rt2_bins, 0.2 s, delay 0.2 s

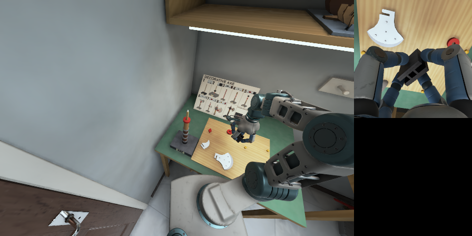R 375 -194 181, 0 -1 -100, 52 -86 1, 24, tips 0 -23 156, 31 0 158, 0 20 155, -31 0 158. Base. Camera 17 163 772, 64 0 -77, 0 -100 0

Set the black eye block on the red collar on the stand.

0 132 156 159 128 129 139 217 128 128 128 128 128 128 128 128 128 128 128 128 128 128 128
